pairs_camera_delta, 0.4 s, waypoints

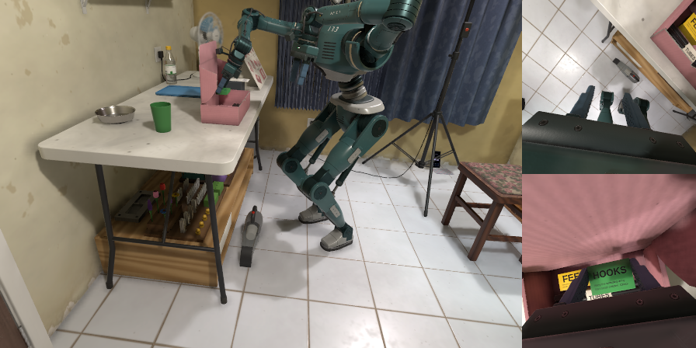R -179 -385 1383, -50 74 45, 13 -45 89, 72. L 129 -344 1121, -23 89 39, -37 -45 81, 50. Base. Camera 1153, 4 -88 -47

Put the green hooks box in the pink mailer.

R: position x=-2 y=+58 z=+30 rotation rx=+0.0 ry=-0.1 rz=+0.0 grip=-9 | L: position x=+0 y=+0 z=+0
